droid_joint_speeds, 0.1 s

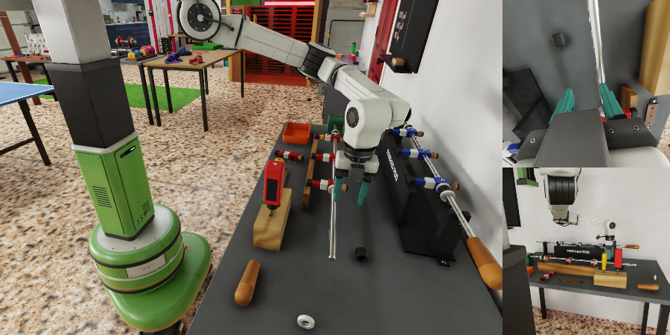R joints -31 72 99 88 -72 -81 30, 788 -147 935, 0 0 -100, -100 0 0, 50. Torso joints 544. Base. Camera 693 -782 1366, -23 83 -50, 96 26 0

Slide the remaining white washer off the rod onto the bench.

[-0.51, 0.04, 0.18, 0.44, 0.04, 0.03, 0.05, 0.46, -0.002, 0.000, 0.000, 0.00]
